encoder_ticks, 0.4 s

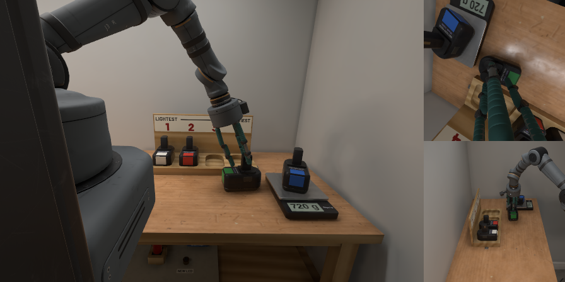R joints -42 86 47 93 -40 32 89, 479 -293 110, 3 -37 -93, -91 38 -18, 54. Torso joints 872. Base. Camera -136 -176 363, 95 -2 -30, -2 -100 2
1571,3031,2584,3101,1590,2410,3063,54,872,0,0,2048

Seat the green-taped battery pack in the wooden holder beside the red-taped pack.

1569,3032,2582,3104,1591,2406,3060,14,872,0,0,2048
